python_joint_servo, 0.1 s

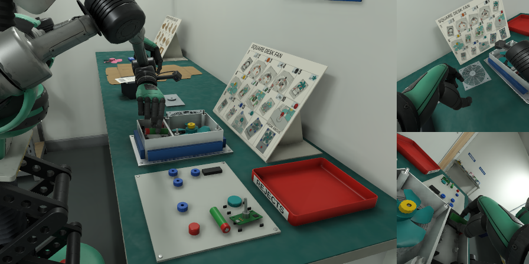R joints 131 -7 -127 90 115 -115 162, 426 -69 78, -11 -40 -91, 6 -92 39, 5, tips 15 32 124, 16 60 125, 7 45 62, -10 43 56, -22 42 51. L joints 117 89 -88 129 90 -63 42, 465 244 169, -3 -29 -96, -99 10 0, 29, tips 15 -16 125, 15 -77 125, 6 -44 74, -10 -40 66, -21 -39 60. Torso joints 165. Base. Camera 288 -856 433, 29 86 -42, 95 -31 2
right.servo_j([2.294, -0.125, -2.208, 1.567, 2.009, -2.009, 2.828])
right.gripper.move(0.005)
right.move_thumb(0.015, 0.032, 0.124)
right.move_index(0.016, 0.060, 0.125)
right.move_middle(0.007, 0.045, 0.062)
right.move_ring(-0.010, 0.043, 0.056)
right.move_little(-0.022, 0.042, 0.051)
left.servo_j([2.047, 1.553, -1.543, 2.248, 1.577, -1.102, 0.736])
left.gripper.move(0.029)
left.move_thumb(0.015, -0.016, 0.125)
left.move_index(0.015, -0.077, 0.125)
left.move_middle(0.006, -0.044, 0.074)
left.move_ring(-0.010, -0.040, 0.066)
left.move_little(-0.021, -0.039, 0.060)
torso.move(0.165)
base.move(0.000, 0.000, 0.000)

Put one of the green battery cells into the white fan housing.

right.servo_j([2.285, -0.132, -2.217, 1.549, 2.021, -2.020, 2.844])
right.gripper.move(0.000)
right.move_thumb(0.018, 0.046, 0.120)
right.move_index(0.018, 0.047, 0.120)
right.move_ring(-0.011, 0.043, 0.055)
left.gripper.move(0.030)
left.move_index(0.015, -0.076, 0.125)
